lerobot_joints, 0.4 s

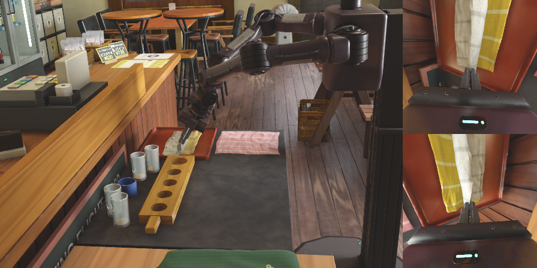R joints 93 23 -122 74 -41 -13 50, 675 -143 64, 50 2 -87, 87 3 50, 2. L joints 88 15 -113 69 -50 -19 55, 667 79 64, 50 2 -87, -87 -3 -50, 2. Torso joints 748. Base. Camera 278 1778 744, 17 -92 -35, -99 -16 -5
{"right_j1.pos": 92.9, "right_j2.pos": 23.0, "right_j3.pos": -122.5, "right_j4.pos": 73.7, "right_j5.pos": -41.4, "right_j6.pos": -12.5, "right_j7.pos": 50.5, "right_grip.pos": 2, "left_j1.pos": 87.7, "left_j2.pos": 15.3, "left_j3.pos": -113.2, "left_j4.pos": 68.8, "left_j5.pos": -50.1, "left_j6.pos": -19.1, "left_j7.pos": 55.2, "left_grip.pos": 2, "t1.pos": 747.9, "forward.pos": 0.0, "left.pos": 0.0, "turn_left.pos": 0.0}

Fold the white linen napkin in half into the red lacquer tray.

{"right_j1.pos": 90.7, "right_j2.pos": 26.3, "right_j3.pos": -123.8, "right_j4.pos": 80.9, "right_j5.pos": -38.8, "right_j6.pos": -18.7, "right_j7.pos": 51.9, "right_grip.pos": 0, "left_j1.pos": 85.7, "left_j2.pos": 17.6, "left_j3.pos": -115.4, "left_j4.pos": 76.3, "left_j5.pos": -48.1, "left_j6.pos": -24.4, "left_j7.pos": 59.0, "left_grip.pos": 0, "t1.pos": 748.0, "forward.pos": 0.0, "left.pos": 0.0, "turn_left.pos": 0.0}
